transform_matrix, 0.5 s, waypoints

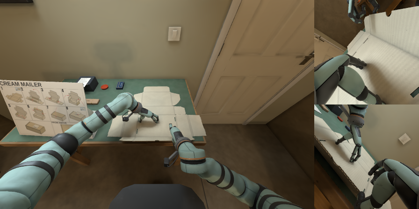R 377 -74 63, 31 5 -95, 94 16 31, 29, tips 12 11 91, 13 69 92, 5 37 62. L 493 51 12, 1 -3 -100, 0 100 -3, 81, tips 12 11 103, 18 -89 104, 3 -92 105. Base. Head 0 40. Camera 145 0 554, 67 0 -74, 0 -100 0
right matrix: -0.168 0.937 0.305 0.377 0.986 0.162 0.046 -0.074 -0.006 0.309 -0.951 0.063; gripper: 0.029; thumb: 0.012 0.011 0.091; index: 0.013 0.069 0.092; middle: 0.005 0.037 0.062
left matrix: -1.000 0.003 0.011 0.493 0.003 0.999 -0.032 0.051 -0.012 -0.032 -0.999 0.012; gripper: 0.081; thumb: 0.012 0.011 0.103; index: 0.018 -0.089 0.104; middle: 0.003 -0.092 0.105
base: 0.000 0.000 0.000
head: -0.001 0.700

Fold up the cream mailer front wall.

right matrix: -0.175 0.935 0.308 0.428 0.985 0.169 0.048 -0.074 -0.007 0.311 -0.950 0.074; gripper: 0.026; thumb: 0.013 0.013 0.089; index: 0.013 0.068 0.091; middle: 0.006 0.037 0.062
left matrix: -1.000 0.006 0.001 0.493 0.006 1.000 -0.017 0.052 -0.001 -0.017 -1.000 0.000; gripper: 0.074; thumb: 0.014 0.007 0.104; middle: 0.005 -0.088 0.107
base: 0.000 0.000 0.001
